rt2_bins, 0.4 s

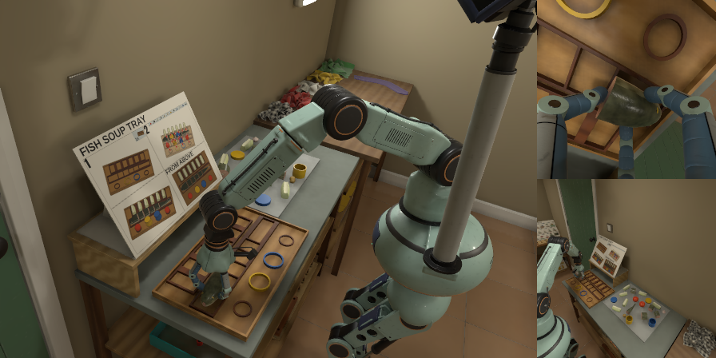R 420 423 50, -1 0 -100, 2 100 0, 49, tips 0 -33 146, 28 16 146, -28 16 146. Base. Camera 90 1057 885, 27 -78 -56, -91 -40 11

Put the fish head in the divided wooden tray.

0 129 131 122 128 125 126 193 128 128 128 128 128 128 128 128 128 128 128 128
